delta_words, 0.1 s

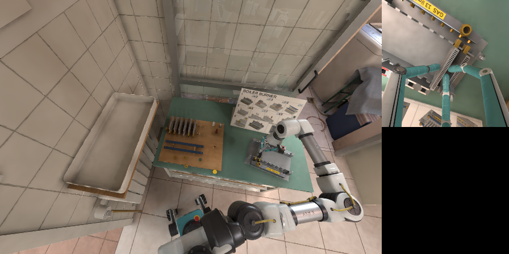R 480 916 356, 1 100 -1, -91 1 42, 17, tips 0 -19 199, 10 8 197, -10 7 198. Base. Camera 991, 0 86 50, 100 1 0

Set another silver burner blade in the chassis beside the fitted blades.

R right 0 open 10t500499500i507502502m492503502 B500500500
